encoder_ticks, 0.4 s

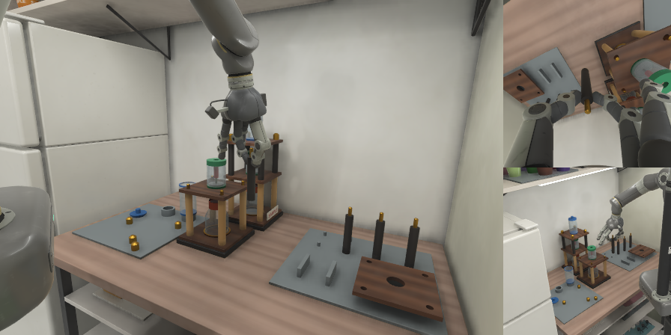R joints 9 18 31 108 -28 51 -76, 589 161 289, 21 6 -98, -2 100 5, 15, tips 0 -21 175, 30 99 175, 0 17 177, -30 94 177. Torso joints 801. Base. Camera 187 -419 417, 56 80 -21, 82 -57 2
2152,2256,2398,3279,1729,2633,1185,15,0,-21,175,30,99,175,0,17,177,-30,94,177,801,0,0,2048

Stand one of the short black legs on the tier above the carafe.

2081,2214,2425,3264,1716,2707,1248,0,0,6,162,30,99,175,0,-23,154,-30,95,176,801,0,0,2048
